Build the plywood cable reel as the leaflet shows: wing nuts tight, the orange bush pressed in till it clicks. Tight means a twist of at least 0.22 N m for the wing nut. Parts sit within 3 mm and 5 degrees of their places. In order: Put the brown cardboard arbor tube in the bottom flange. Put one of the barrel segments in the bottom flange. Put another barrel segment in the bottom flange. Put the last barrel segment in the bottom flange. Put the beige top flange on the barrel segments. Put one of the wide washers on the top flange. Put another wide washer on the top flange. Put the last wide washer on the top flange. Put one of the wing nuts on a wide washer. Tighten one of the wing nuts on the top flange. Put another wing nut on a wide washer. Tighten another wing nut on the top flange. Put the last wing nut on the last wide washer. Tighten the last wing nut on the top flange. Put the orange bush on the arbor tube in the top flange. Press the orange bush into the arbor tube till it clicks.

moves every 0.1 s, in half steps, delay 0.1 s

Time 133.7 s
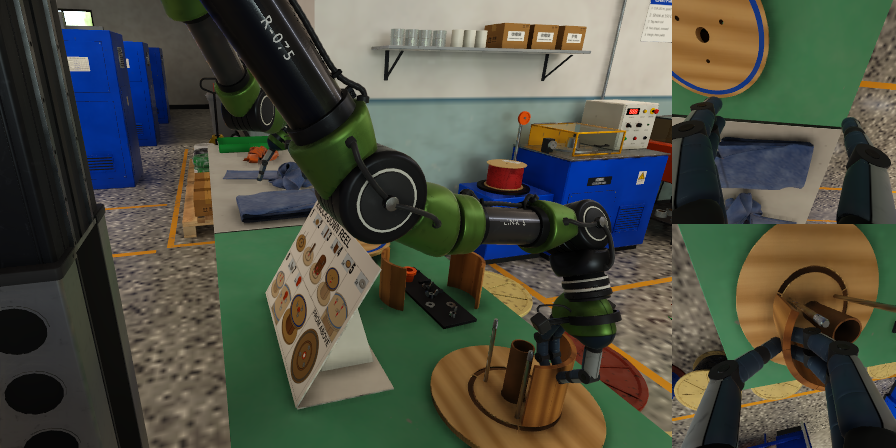C521 R592616387496599516468484593002t500491644i512510646m488510646e511535364 L458589585500600500404500470126t500575645i512426647m488426647e449529508

R499504501
R499508501
R499510499
R499510499
R497510497
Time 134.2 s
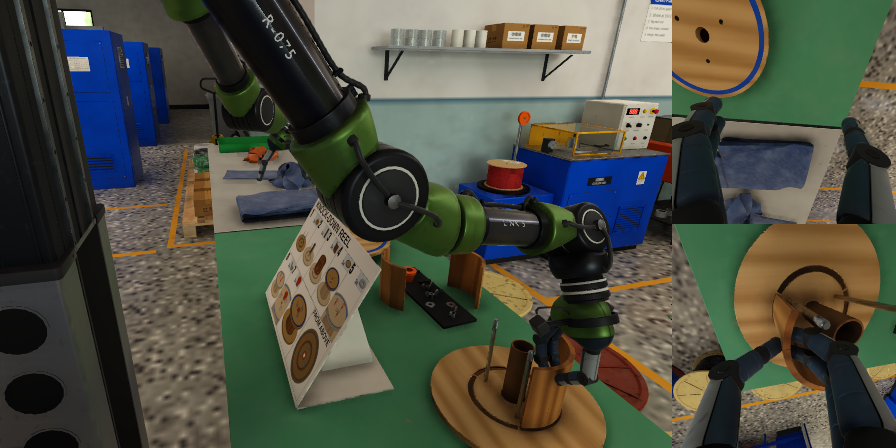C521 R592617387496599516468484593002t500491644i512510646m488510646e511535364 L458589585500600500404500470126t500575645i512426647m488426647e449529508

R499510499
R497510497t500525486m500474485
R500506497
hold
hold
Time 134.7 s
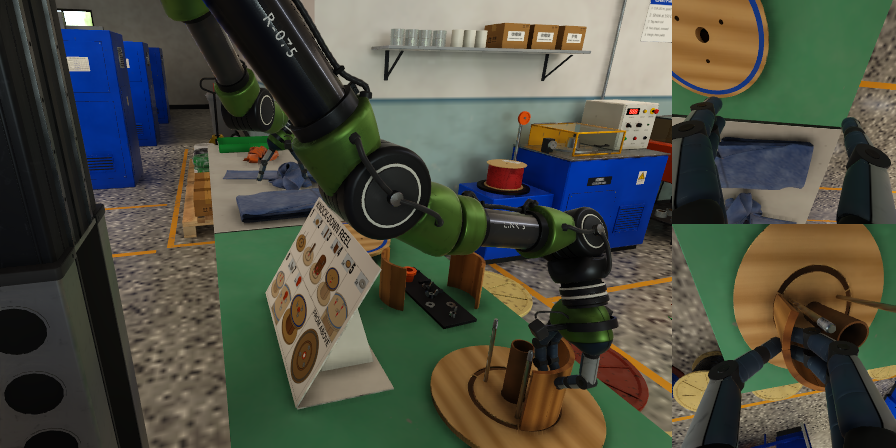C521 R592619387496599516468484593002t500491644i512510646m488510646e512534364 L458589585500600500404500470126t500575645i512426647m488426647e449529508

hold
R496494499
R496486499
R496482499
R499482499
R497488497
